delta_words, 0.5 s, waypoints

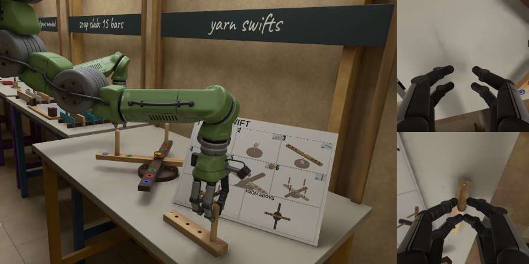R 48 376 647, 0 100 1, -52 1 -86, 14, tips 18 -16 147, 18 14 146, -18 7 147, -18 -7 147. L -320 345 1282, 0 100 0, 40 0 -91, 34, tips 18 25 147, 18 -25 146, -18 -25 147, -18 25 146. Base. Camera 470, 2 27 96, 100 -7 0

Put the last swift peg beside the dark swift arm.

R up 1 tipnear 1 close 14t500532482i500458472m500460469r500540469 L left 1 tipaway 0 close 1t500501500i500499500m500500500r500501500 B500500500
